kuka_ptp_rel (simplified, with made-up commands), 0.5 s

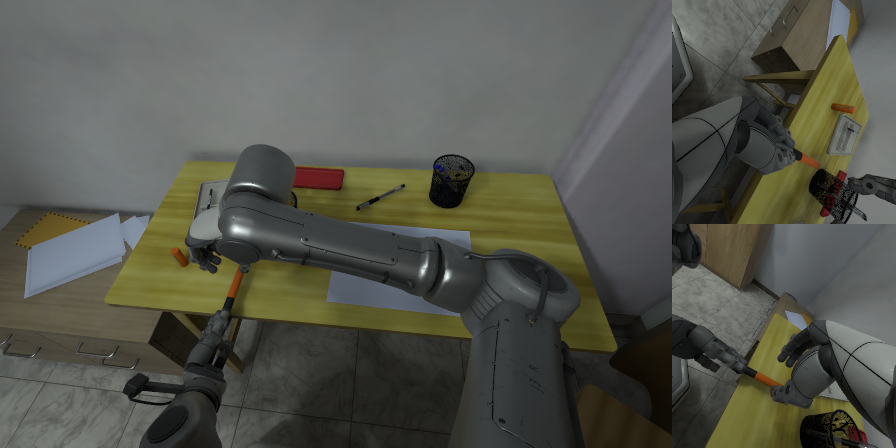R joints 54 31 -58 124 64 -71 6, 474 68 127, 0 0 -100, 4 100 0, 39, tips 14 23 134, 25 79 135, 7 79 135, -11 79 131. L joints -2 16 -70 119 -52 -97 -139, 413 85 34, 100 -6 -6, 2 -50 86, 4, tips 17 -39 134, 26 -58 135, 7 -59 136, -11 -46 60. Torso joints 652. Base. Camera 199 -199 627, 61 14 -78, 16 -99 -6

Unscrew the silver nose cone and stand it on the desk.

R: PTP_REL {A1 -0.56, A2 -1.18, A3 -1.74, A4 -2.07, A5 0.26, A6 1.52, A7 -4.12}
L: GRIP(0.0)
